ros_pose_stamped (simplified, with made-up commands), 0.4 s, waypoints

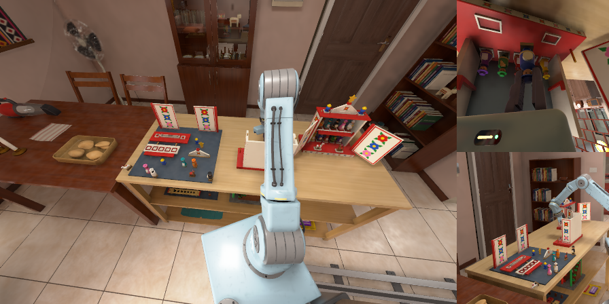R 509 -240 128, -34 -3 -94, 7 -100 0, 13. Base. Head -19 49. Camera 14 159 710, 62 -21 -76, -32 -95 0
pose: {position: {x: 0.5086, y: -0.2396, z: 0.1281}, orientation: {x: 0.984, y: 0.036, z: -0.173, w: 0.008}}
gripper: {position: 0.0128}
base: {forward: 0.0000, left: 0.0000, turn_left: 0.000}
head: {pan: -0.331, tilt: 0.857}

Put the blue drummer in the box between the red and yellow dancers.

pose: {position: {x: 0.4345, y: -0.2429, z: 0.1057}, orientation: {x: 0.984, y: -0.036, z: -0.172, w: -0.005}}
gripper: {position: 0.0000}
base: {forward: 0.0004, left: 0.0004, turn_left: 0.000}
